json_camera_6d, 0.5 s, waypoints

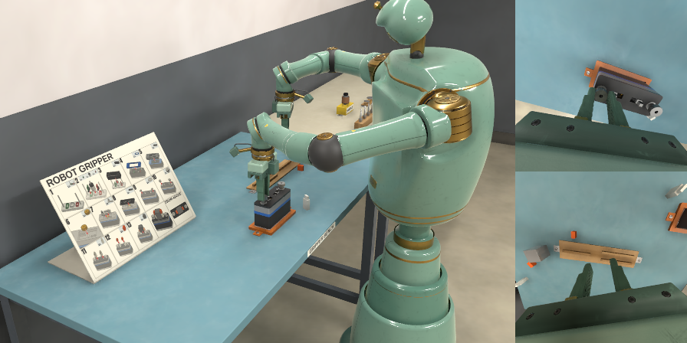R 98 -139 1921, 2 91 42, -16 42 -89, 32. L 17 68 1619, 2 91 41, 42 -38 83, 22. Base. Camera 845, -2 -91 -41
{"right": {"position": [0.098, -0.139, 1.921], "rotation": [0.987, 0.047, -0.154, -0.160, 0.417, -0.895], "gripper": 0.032}, "left": {"position": [0.017, 0.068, 1.619], "rotation": [-0.908, -0.156, 0.388, 0.418, -0.377, 0.826], "gripper": 0.022}, "base": [0.000, 0.000, 0.000]}

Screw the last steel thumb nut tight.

{"right": {"position": [0.099, -0.139, 1.921], "rotation": [0.987, 0.048, -0.154, -0.160, 0.417, -0.895], "gripper": 0.032}, "left": {"position": [0.017, 0.069, 1.618], "rotation": [-0.296, -0.384, 0.875, 0.955, -0.138, 0.262], "gripper": 0.037}, "base": [0.000, 0.000, 0.000]}
